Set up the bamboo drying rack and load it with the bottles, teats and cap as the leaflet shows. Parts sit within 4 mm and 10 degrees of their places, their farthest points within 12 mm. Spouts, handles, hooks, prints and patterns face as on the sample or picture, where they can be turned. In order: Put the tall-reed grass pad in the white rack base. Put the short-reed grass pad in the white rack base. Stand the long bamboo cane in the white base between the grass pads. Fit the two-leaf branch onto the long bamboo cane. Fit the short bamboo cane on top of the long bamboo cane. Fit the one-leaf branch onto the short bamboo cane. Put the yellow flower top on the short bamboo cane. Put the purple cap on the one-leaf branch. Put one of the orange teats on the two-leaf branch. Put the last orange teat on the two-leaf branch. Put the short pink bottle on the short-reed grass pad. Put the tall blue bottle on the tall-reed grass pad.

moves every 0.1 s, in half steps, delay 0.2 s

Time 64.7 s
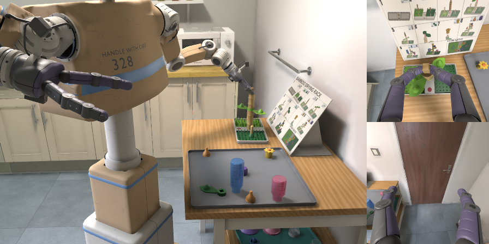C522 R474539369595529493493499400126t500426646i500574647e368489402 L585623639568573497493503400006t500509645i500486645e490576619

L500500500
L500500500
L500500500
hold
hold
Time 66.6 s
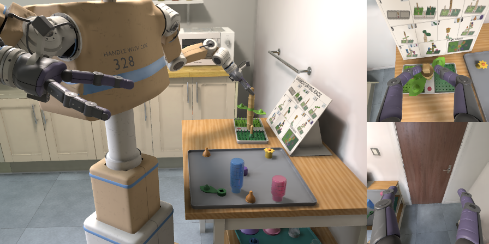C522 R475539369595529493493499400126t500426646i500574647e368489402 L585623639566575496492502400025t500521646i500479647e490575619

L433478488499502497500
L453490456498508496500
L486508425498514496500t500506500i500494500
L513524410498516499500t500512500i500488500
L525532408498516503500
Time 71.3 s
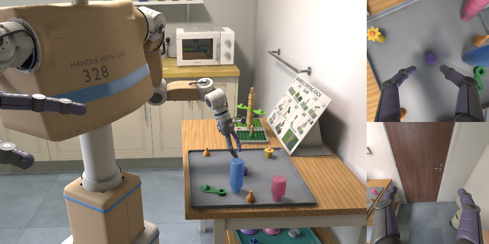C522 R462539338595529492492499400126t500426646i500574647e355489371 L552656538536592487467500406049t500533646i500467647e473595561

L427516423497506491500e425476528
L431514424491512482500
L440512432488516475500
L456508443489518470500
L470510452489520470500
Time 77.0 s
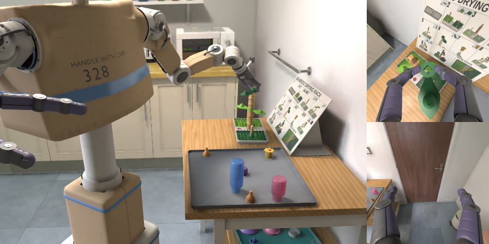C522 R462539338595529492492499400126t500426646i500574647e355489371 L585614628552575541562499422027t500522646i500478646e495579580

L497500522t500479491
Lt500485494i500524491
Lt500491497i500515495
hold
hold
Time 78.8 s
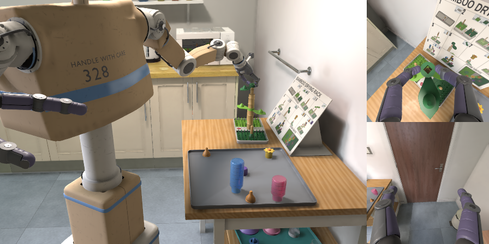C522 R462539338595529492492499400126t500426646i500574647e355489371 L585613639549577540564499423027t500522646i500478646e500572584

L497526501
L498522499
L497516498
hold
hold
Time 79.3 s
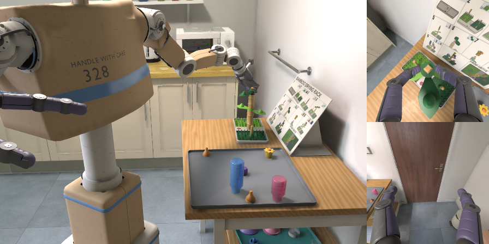C522 R462539338595529492492499400126t500426646i500574647e355489371 L585621639548578540564499423027t500522646i500478646e500573583

hold
Lt500495498i500508498
Lt500499500i500501500
Lt500502500i500498500
Lt500504500i500496500
Lt500506500i500494500
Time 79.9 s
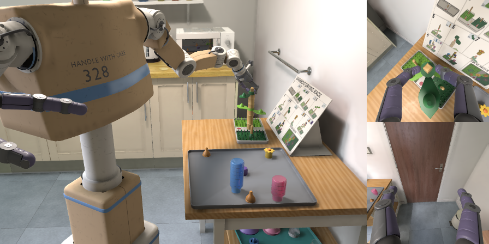C522 R462539338595529492492499400126t500426646i500574647e355489371 L585622639549578540564499423028t500523646i500478646e499573583

Lt500505500i500494500
Li500496500
hold
hold
hold
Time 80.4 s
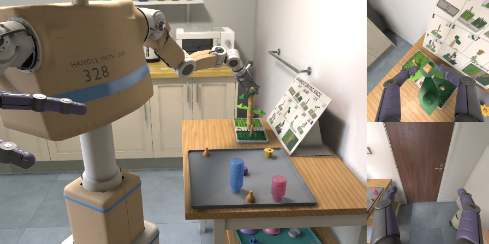C522 R462539338595529492492499400126t500426646i500574647e355489371 L585622639549578540564499423043t500530646i500470647e499573583

L493484493
L488470482501502498500e482510502
L487460459503506495500
L491460436505512493500t500505500i500495500
L503484417505514493500
L517510408505516493500
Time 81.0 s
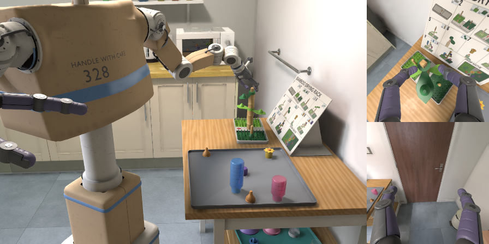C522 R462539339595529492492499400126t500426646i500574647e355489372 L584616633552576540562499421043t500530646i500470647e496576583

L526532406503516495500e477526477
L528546410503514495500e480518484
L523554414501512496500e484516484
L518556418499512497500e489516485
L514560420498512499500
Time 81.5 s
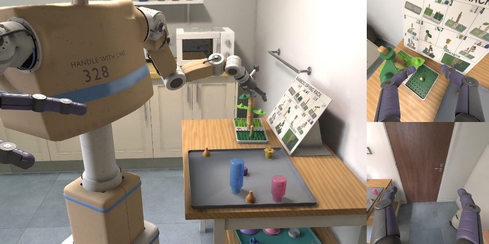C522 R462539338595529492492499400126t500426646i500574647e355489371 L589622608560572536551500414052t500535646i500466647e489584576

L510562422500510500500
L504564423500510500500
L499566424500510500500
L492568424499508502500
L487566428498508503500e499512477
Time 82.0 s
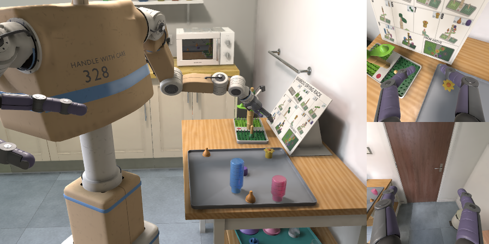C522 R462539338595529492492499400126t500426646i500574647e355489372 L592640587563572529542500409052t500535646i500466647e488588571

L482564432498508503500
L479564439498508503500
L482552459
L489538478499504502500
L496518492
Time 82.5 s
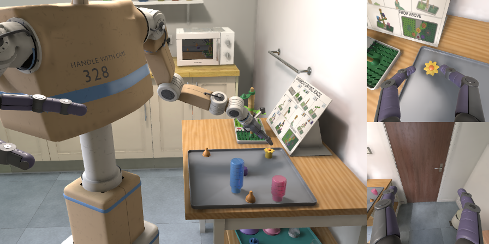C522 R462539338595529492492499400126t500426646i500574647e355489371 L588658569563574524536500407052t500535646i500466647e488592564

hold
hold
hold
L499498502
L503506502
L508518506
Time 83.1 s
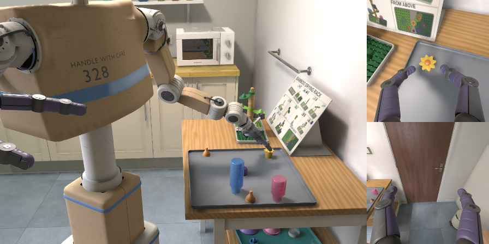C522 R462539338595529492492499400126t500426646i500574647e355489372 L588662567563574523535500406052t500535646i500466647e488594561

L514528507
L516530509
L516528509501500498500t500495500i500505500
L514526507
L509518504t500495500i500505500
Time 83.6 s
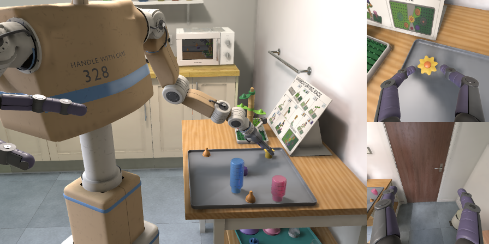C522 R462539338595529492492499400126t500426646i500574647e355489371 L591668568563574523535500406052t500535646i500466647e493593558

Lt500495500i500505500
Lt500495500i500505500
Lt500495500i500505500
Lt500495500i500505500
Lt500495500i500505500
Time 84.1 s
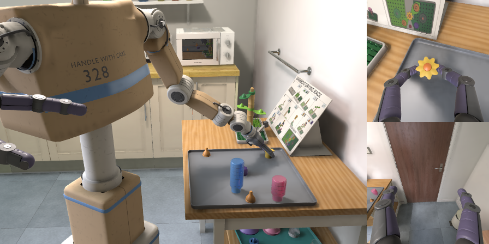C522 R462539338595529492492499400126t500426646i500574647e355489372 L593671569563574524535500406036t500526646i500473647e498593555

Lt500495500i500505500
Lt500495500i500505500
Lt500496499i500508498
Lt500487495i500521492
Lt500479490i500532484
Lt500477489i500534483
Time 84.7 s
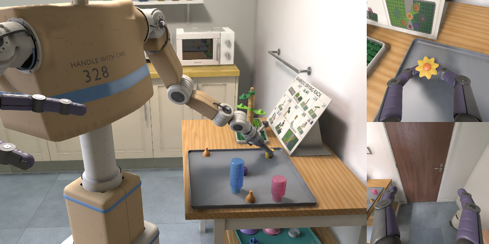C522 R462539338595529492492499400126t500426646i500574647e355489372 L593671569563574524535500406026t500521646i500478647e498593555

Lt500476489i500535483
L501498503
Lt500477490
hold
hold
L499480509
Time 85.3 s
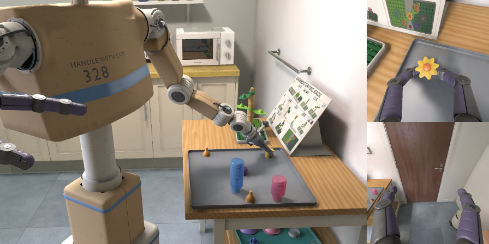C522 R462539338595529492492499400126t500426646i500574647e355489372 L593671569563574524535500406023t500519646i500479646e498593555

L500462517500498500500e488494528
L502444536
L503430553
L504422566
L503420573
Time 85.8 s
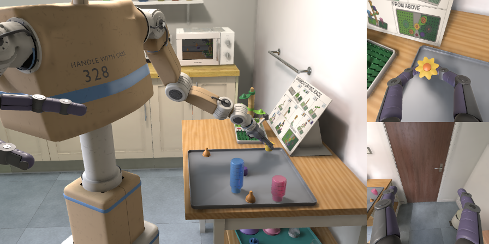C522 R462539338595529492492499400126t500426646i500574647e355489372 L594663574563574524536500407023t500519646i500479646e495592560

L501420576500498500500
L499422575e497472544
L497422575500498500500e499470543
L494424576499496502500
L493422578
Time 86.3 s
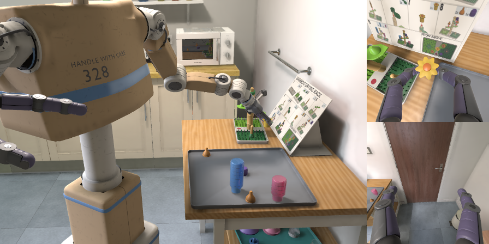C522 R462539338595529492492499400126t500426646i500574647e355489371 L594642593563574525537500407023t500519646i500479646e492586573

L491428576500496500500
L490426578500494500500
L486428580500492500500
L482432580500490500500e510462531
L479434583500488500500e509458533
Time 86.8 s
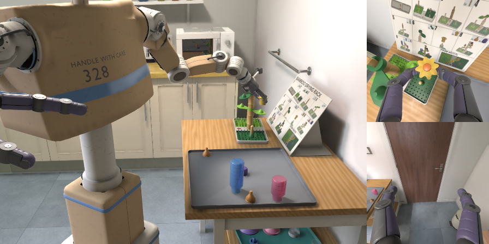C522 R462539338595529492492499400126t500426646i500574647e355489371 L592623614561574527541500409023t500519646i500479646e493578582

L477442583500486500500
L474456577502486501500
L476474559502486501500
L483494539500488500500
L491500520
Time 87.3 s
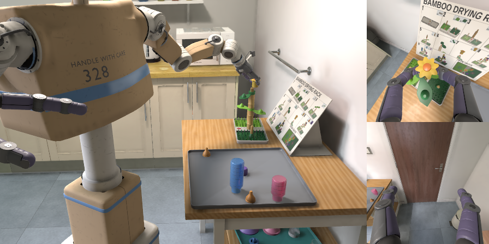C522 R462539338595529492492499400126t500426646i500574647e355489371 L587608636558574534550500414023t500519646i500479646e495568589

hold
hold
L497498498
hold
L496506495502500501500
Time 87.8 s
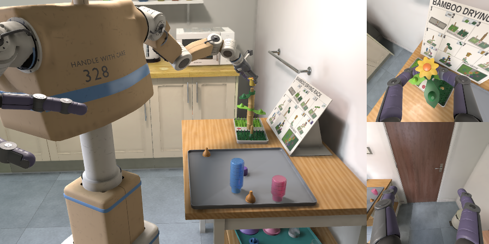C522 R462539338595529492492499400126t500426646i500574647e355489371 L586609639557574536554500416023t500519646i500479646e496567590

L496514492
L496518495
L497516498500502500500
L498508499
hold
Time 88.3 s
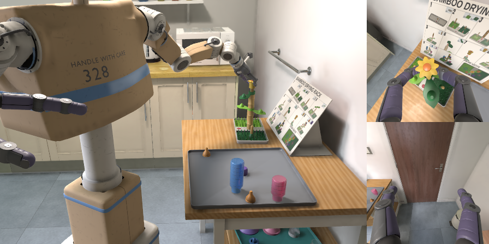C522 R462539338595529492492499400126t500426646i500574647e355489371 L585612639556574537554501416023t500519646i500479646e495569589

L497508501
hold
L497506501
L498496499500498500500
L498486499500494500500
L501484498500484500500
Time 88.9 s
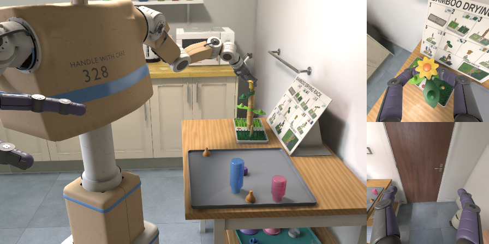C522 R462539338595529492492499400126t500426646i500574647e355489371 L585612638557574537553501415023t500519646i500479646e494569589

L501488496502474501500e514516483
L499494494502470501500e517522475
L501494496500472500500e517520475
L501496498500470500500
L501498498500466500500e520510482
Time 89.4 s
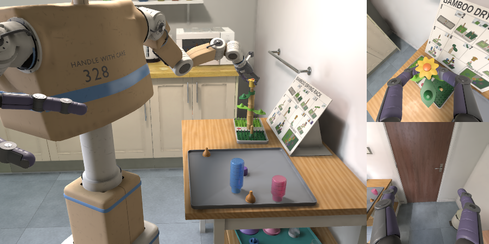C522 R462539338595529492492499400126t500426646i500574647e355489371 L585610638548574547568502427023t500519646i500479646e496572586

L501496498501462498500
L499496497500464500500e529498486
L498496499500464500500
L501498498500466500500
L501498498500470500500e537484489
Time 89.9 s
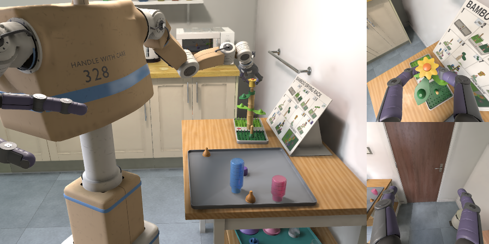C522 R462539338595529492492499400126t500426646i500574647e355489372 L585610638533574558586501449023t500519646i500479646e503573581

L500498500500472500500
L498504499498478499500
L497508501500484500500e522494486
L497516501e515502486
L497524498e505506489
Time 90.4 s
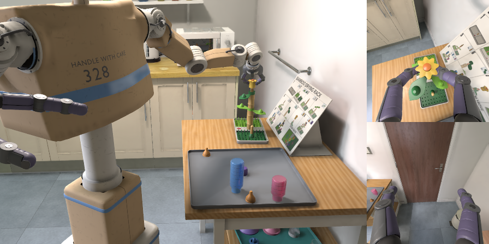C522 R463539338595529492492499400126t500426646i500574647e355489371 L586611638516575564597501476023t500519646i500479646e511569579

L496528499
L494536498
L496538499
L496534499
L494526501
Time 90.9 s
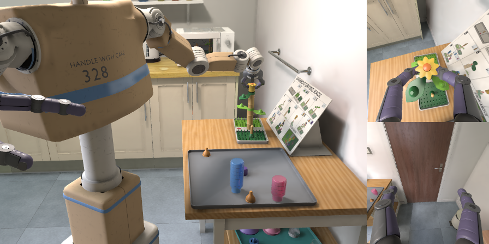C522 R462539338595529492492499400126t500426646i500574647e355489371 L585617638514574565598501478023t500519645i500479646e514570576

L494524501
L498518503
L498512503
L498506503
L498502503
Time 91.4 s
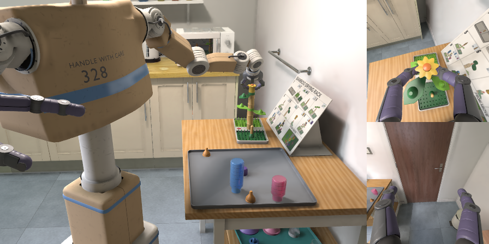C522 R462539338595529492492499400126t500426646i500574647e355489372 L585617637515574566597500478023t500519645i500479646e514570575

hold
L497502501
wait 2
L496502502
L497502505
hold
Lt500482493i500527489
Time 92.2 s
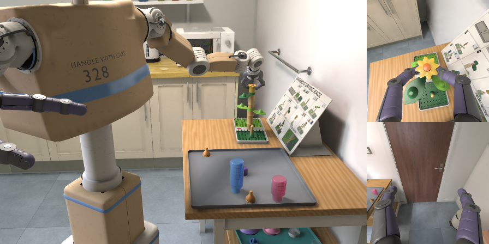C522 R462539338595529492492499400126t500426646i500574647e355489371 L586617638514574565598501478023t500519645i500479646e514570576

Lt500494498i500510497
Lt500501500i500499500
Lt500503500i500497500
Lt500505500i500495500
Lt500513500i500488500
Lt500512500i500490500
Lt500508500i500493500
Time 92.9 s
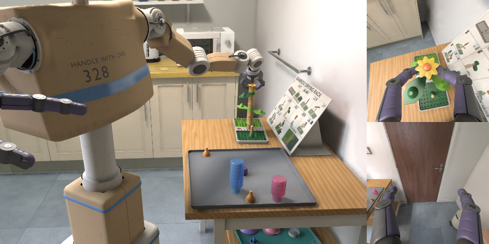C522 R462539338595529492492499400126t500426646i500574647e355489372 L585618638514575565597501478030t500523646i500476646e514570576

Lt500502500i500498500
hold
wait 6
L497496498
hold
hold
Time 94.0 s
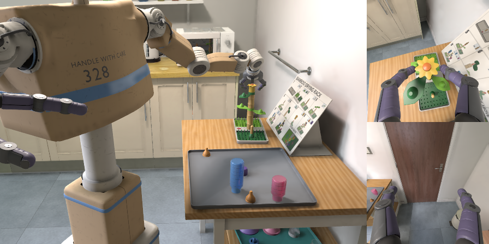C522 R462539338595529492492499400126t500426646i500574647e355489372 L586618638514575565597501477050t500534646i500467647e514570576

hold
L494496491500506500500
L489492480501514498500
L482486463504522498500
L474480446505530496500
L469480435507536497500
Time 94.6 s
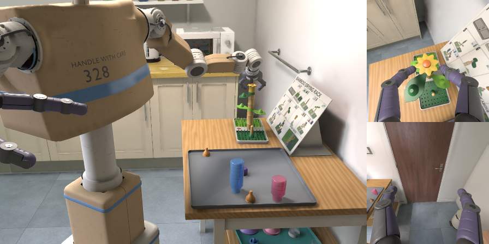C522 R463539338595529492492499400126t500426646i500574647e355489372 L585617636517574564596501473050t500534646i500467647e510573576

L465482430508536496500t500501500i500499500
L466488426508536496500
L468494422508538496500e417530489
L471504419506538495500
L471514419505538493500
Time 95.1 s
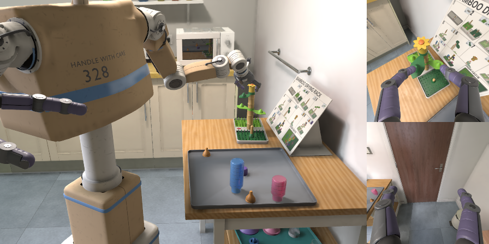C522 R462539338595529492492499400126t500426646i500574647e355489371 L578613619540569560583500445051t500534646i500466647e488585576

L472528413503538495500
L473538409502538497500e426504491
L474546407501536498500e435494499
L475554410498532499500e449494497
L476560411497530501500e460498492
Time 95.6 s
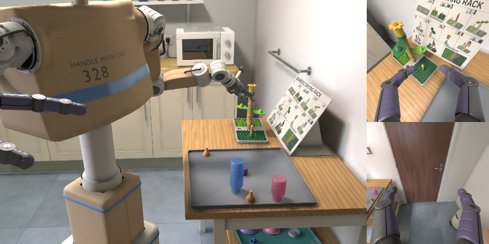C522 R462539338595529492492499400126t500426646i500574647e355489372 L570618596561565545559501419051t500534646i500466647e467589572

L476562411498528503500e469504486
L475562413497524505500e476508479
L474562414497522505500e481508478
L474564414497522505500
L474564414498522506500
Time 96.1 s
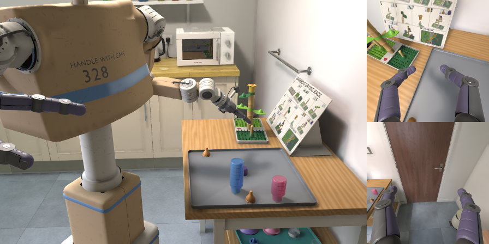C522 R462539338595529492492499400126t500426646i500574647e355489372 L564634571570566527536500407051t500534646i500466647e457589569

L472562413497520508500
L473560416497520508500
L473558419497520508500
L475554427499520509500e505508482
L483544447498518506500
